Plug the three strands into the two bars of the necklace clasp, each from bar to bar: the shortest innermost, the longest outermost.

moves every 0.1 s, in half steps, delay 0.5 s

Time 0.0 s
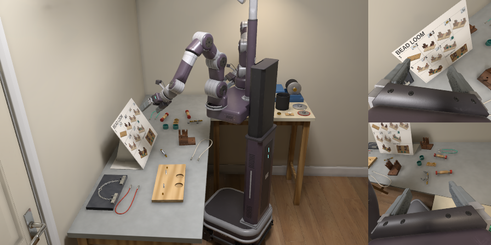C525 R555697811420557480475498597094e600596813 L446673668433566533569540561094e521587682

hold
B501501504
B505503514
B509506528
R496500500 B514509542
L494502501 B518511554
B521513564
B523516572
B524517576
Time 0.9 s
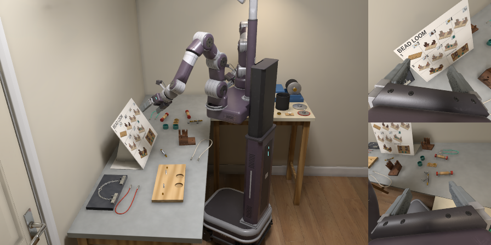C525 R551697810421557477471498596094e595596814 L447673663431566530566540563094e521587680

B525517578
B524517576
B523516573
B521514566
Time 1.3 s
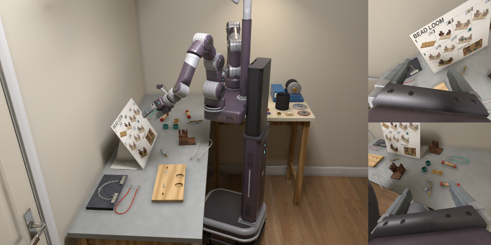C525 R530697806426557466457498590094e578596816 L450673644428566520556540572094e520587674

B518512556
B514509544
B510506530
B505503516
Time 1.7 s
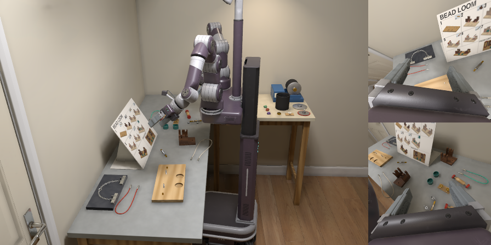C525 R499697790436557449436498577094e539596811 L461673614425566501537540584094e523587659

hold
hold
hold
hold
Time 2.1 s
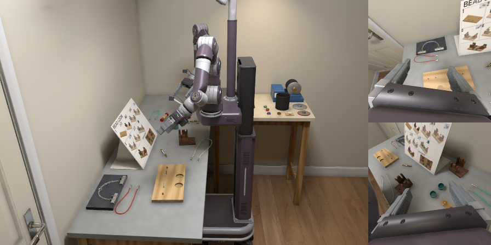C525 R485697780443558441427498568094e524596806 L469674600426567492526539588094e525587653

hold
R487512513506498495495
R475524529509496491485
R460538546511494489500
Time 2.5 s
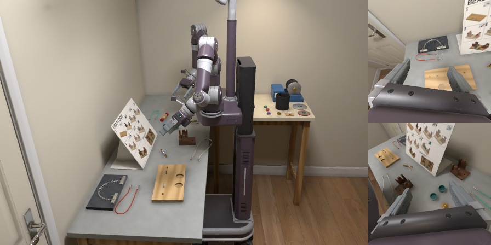C525 R484697779444557440426498567094e520596805 L471673599426566491524540588094e526587652

R449546559509494491490
R442552566507492493500
R438556568508492495489
R438556568508492495500
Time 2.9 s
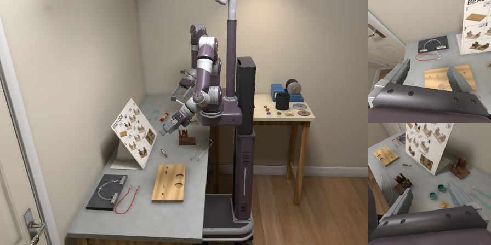C525 R482698780446560441425498566079e520596805 L471673599426566491524540588094e526587652

R439556570509492493489
R437556570509492493500
R437556570510492495490
R437556570510492495500
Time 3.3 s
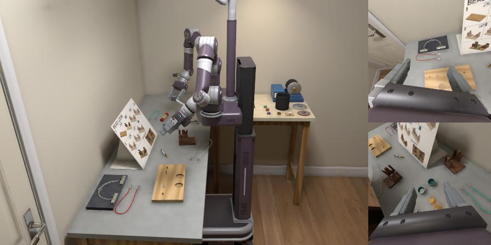C525 R470710794454567441421499561058e507605813 L471673599426566491525540588094e526587652

R438556568512494495492
R444558562512494495500
R451556549510494495500
R466548525
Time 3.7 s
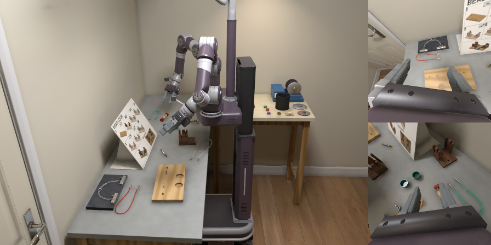C525 R457722808462572442416500555037e496617821 L471673599426566491525540588094e526587652

R482536504
R496520496
hold
hold
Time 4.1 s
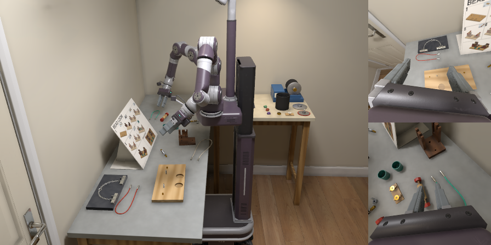C525 R445734821469577445414501550029e488631825 L471673599426566491525540588094e526587652

hold
hold
hold
hold
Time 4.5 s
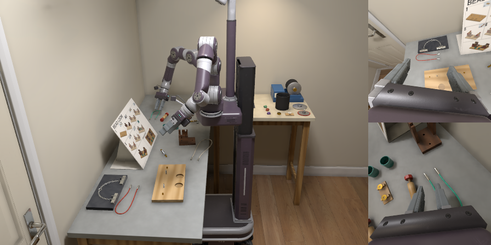C525 R443739821469578445413501550029e485635826 L471673599426567491524540588094e526587652

R502498500
hold
R502496500
hold
R502498500
R502502498
R495508488500496500500
R486518477502494500500
R477528468502494500500
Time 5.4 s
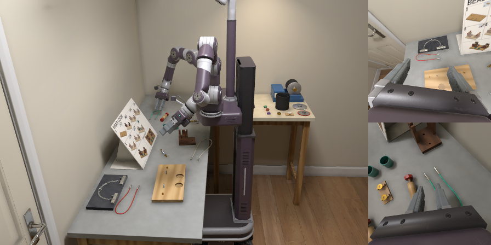C525 R443738821469578446414500550029e486635826 L471673599426566491524540588094e526587652

R474534462502494500500
R481534468502494500500
R490530481
R497520492
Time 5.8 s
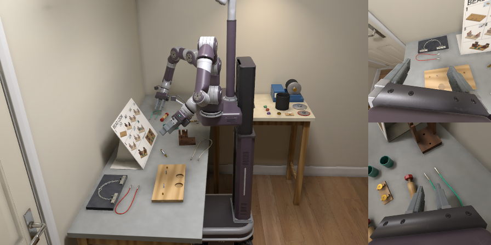C525 R442740820470578445413500549029e484637825 L471673599426566491524540588094e526587652

R502512498500500500500
R502506500
R500504500
hold
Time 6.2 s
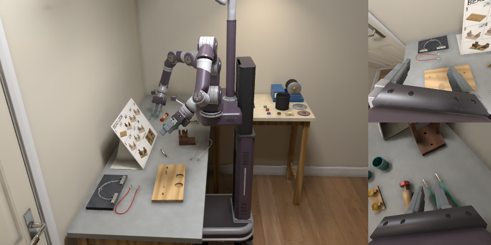C525 R437747813472579445411500545029e479643822 L471673599426567491524540588094e526587652

hold
R502498500500500500471
hold
hold
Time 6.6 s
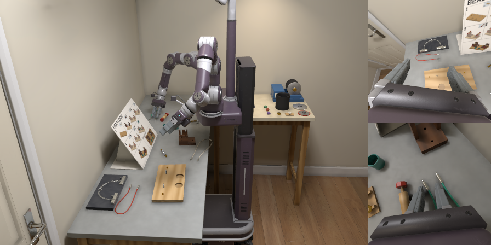C525 R437750813473579445411500545029e479645822 L471673599426566491524540588094e526587652

hold
hold
hold
hold
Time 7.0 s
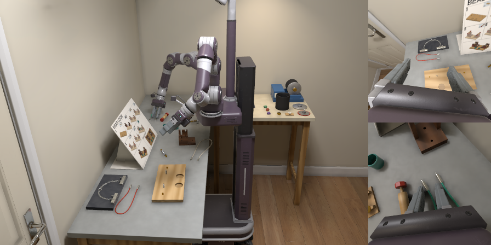C525 R437750813473579445411500545005e479645822 L471673599426567491524540588094e526587652

R502478500500500502500
R502454500502500504500
R500424500507500507500
R500404500511498511500
R498392502511498513500
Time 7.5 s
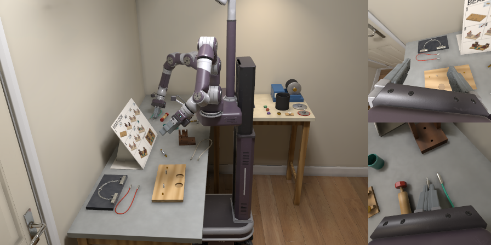C525 R437750813473579445411500545003e479645822 L471673599426567491524540588094e526587652

R498388502512498515500
R498386504512500515500
R498386502513500515500
R498386502513498515500
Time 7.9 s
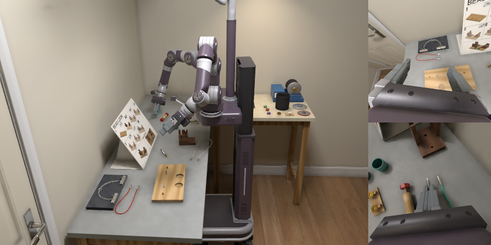C525 R437739813469580448411495545003e482631819 L471673599426567491524540588094e526587652

R498384502512498515500
R498384500512498515500
R498384498512498515500
R502384496513498513500
